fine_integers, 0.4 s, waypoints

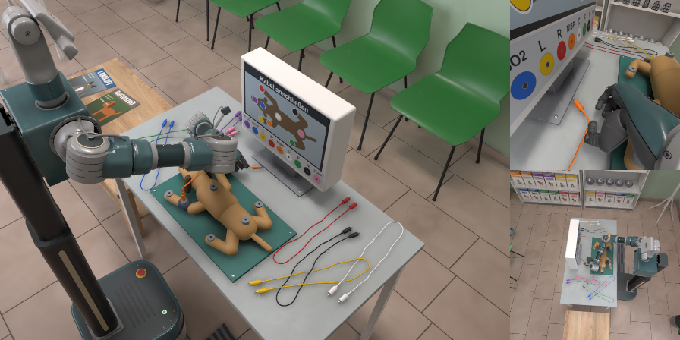R 568 -58 36, 46 0 -89, 2 -100 1, 12, tips 18 28 106, 18 67 107, 7 43 74, -10 40 66, -22 39 60. Base. Camera -40 -985 1209, 39 55 -74, 82 -58 0
56761,-5784,3594,30484,395,7498,1229,1760,2761,10639,1754,6660,10746,663,4319,7414,-983,3995,6620,-2165,3885,5968,0,0,0

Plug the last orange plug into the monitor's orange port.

60629,-7978,1714,28817,-6243,7074,1242,1752,2720,10626,1716,6635,10757,663,4321,7426,-986,4035,6598,-2145,3880,5971,0,0,0
